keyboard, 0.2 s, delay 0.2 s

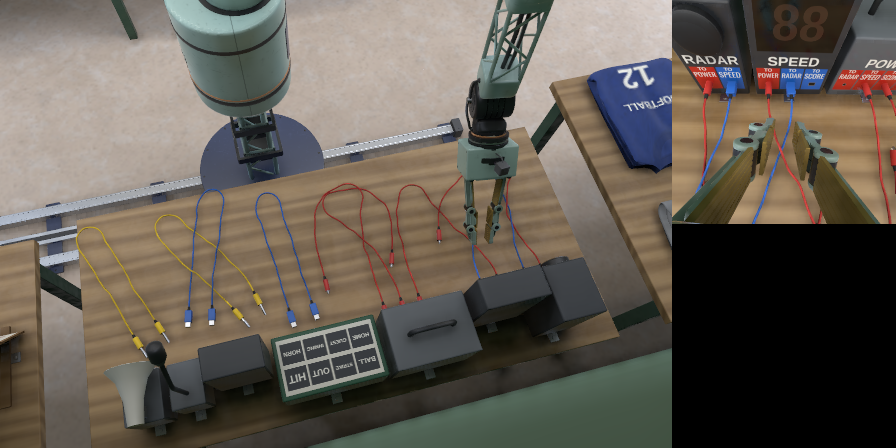R 392 1205 481, 8 76 -64, -99 2 -10, 29. Base. Camera 1302, 2 92 38, 100 -2 0

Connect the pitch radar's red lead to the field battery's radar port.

> a26 f9 w15 e2
